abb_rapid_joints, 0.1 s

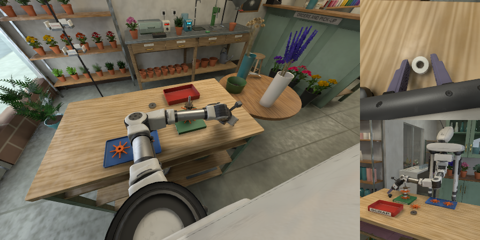R joints -9 79 94 113 130 54 -41, 590 -487 19, 22 -67 -71, -95 -32 0, 39. Torso joints 631. Base. Camera 243 -28 560, 62 -24 -75, -36 -93 0
MoveAbsJ [-8.9,78.9,93.9,112.6,129.6,53.9,-41.5], vmax, fine, tool0;
g_MoveTo 39.3;
Set_torso [631.1];
Set_base [0.0,0.0,0.0];

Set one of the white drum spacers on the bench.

g_MoveTo 47.9;
